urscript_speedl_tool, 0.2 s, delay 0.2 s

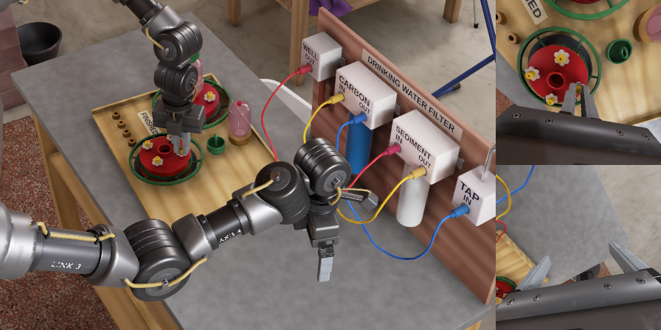R 119 1150 953, 0 100 0, 18 0 -98, 110. L -155 1308 1388, 0 100 0, 97 0 -22, 11. Camera 1388, 0 70 71, 100 0 0

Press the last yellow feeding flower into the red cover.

speedl(in_tool([0.000, 0.000, 0.000, 0.00, 0.00, 0.00]), a=5) # right
rq_move(0) # right
speedl(in_tool([0.000, 0.000, 0.022, 0.00, 0.00, 0.00]), a=5) # left
rq_move(254) # left
